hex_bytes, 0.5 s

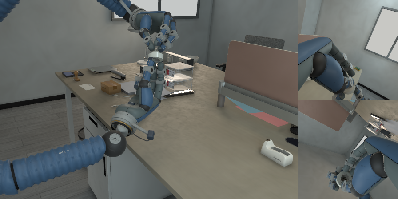R 21 240 927, 16 -91 38, 38 41 83, 28, tips 26 48 198, 42 102 200, 11 102 200, -18 64 106. L 28 168 958, -6 53 -85, -93 29 24, 1, tips 27 -60 197, 41 -85 199, 11 -89 199, -19 -67 95. Camera 625, 1 37 93, 100 -2 0

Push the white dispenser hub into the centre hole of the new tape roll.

800800800800800800D078008008007F480380D80D80580080080080080480280480580D808FFF800800800800800800800800800800800800
